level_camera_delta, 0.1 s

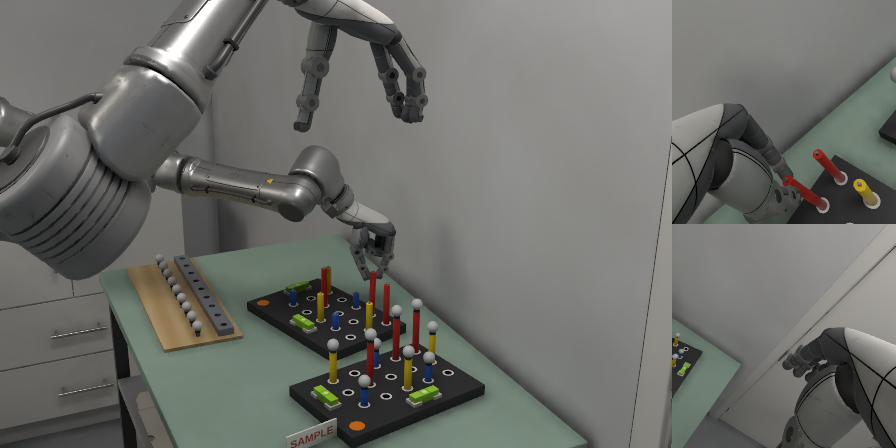R 18 228 940, 0 100 0, 92 0 40, 104, tips 9 -10 133, 25 112 135, 7 113 135, -11 113 131. L 69 684 1539, 0 100 0, -96 0 -28, 1, tips 17 -39 134, 17 -62 135, 7 -48 70, -11 -45 62. Base. Camera 792, 0 36 93, 100 0 0

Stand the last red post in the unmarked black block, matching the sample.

R500500500 L500501500500500500499t499494498i501507498m500500500r500500500 B500500500
